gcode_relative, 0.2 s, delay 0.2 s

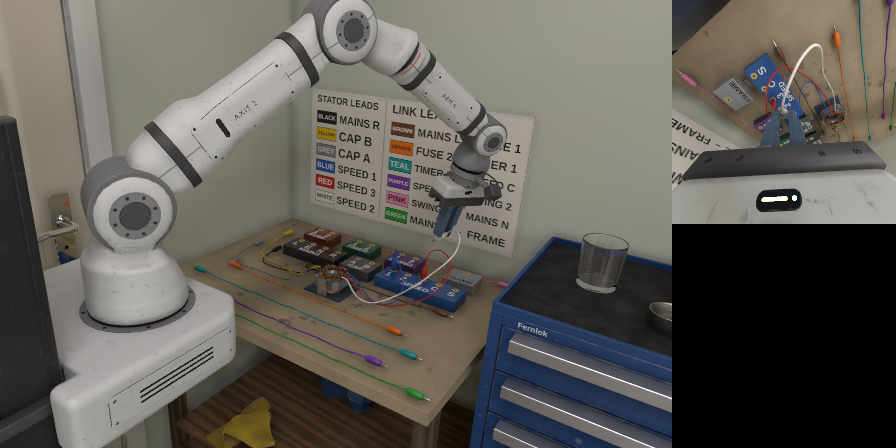R 641 -239 180, 2 27 -96, -89 44 11, 11. Base. Camera -376 -642 602, 78 52 -36, 56 -82 3

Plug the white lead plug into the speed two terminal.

G91 G1 X2.0 Y12.6 Z2.2 A-5.5 B1.4 C6.4 S0.0
